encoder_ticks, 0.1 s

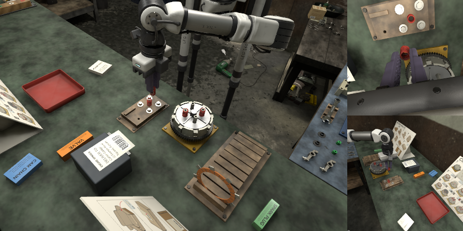R joints -46 109 76 102 68 100 47, 703 -73 145, -1 0 -100, -95 30 1, 16. Torso joints 543. Base. Camera 1192 152 610, -64 -20 -74, -36 93 7
1529,3287,2912,3207,2824,3180,2582,16,543,0,0,2048

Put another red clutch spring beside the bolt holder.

1592,3261,2966,3208,2864,3132,2540,0,543,0,0,2048
